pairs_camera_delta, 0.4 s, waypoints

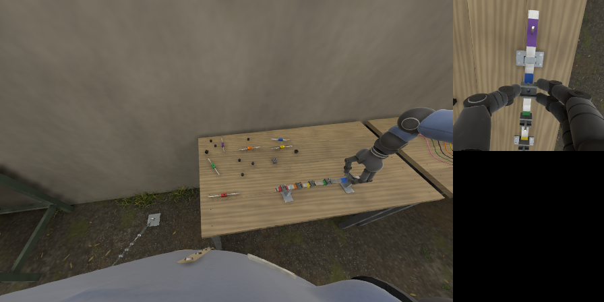R 649 126 789, 0 64 77, 15 76 -63, 27, tips 0 -25 176, 15 24 178, -15 24 178. Base. Camera 825, -1 -64 -77

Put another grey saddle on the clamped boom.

position x=+0 y=+6 z=+8 grip=-15 thumb thumb_x=+0 thumb_y=+7 thumb_z=-2 index index_x=+0 index_y=-5 index_z=-1 middle middle_x=+0 middle_y=-6 middle_z=-2
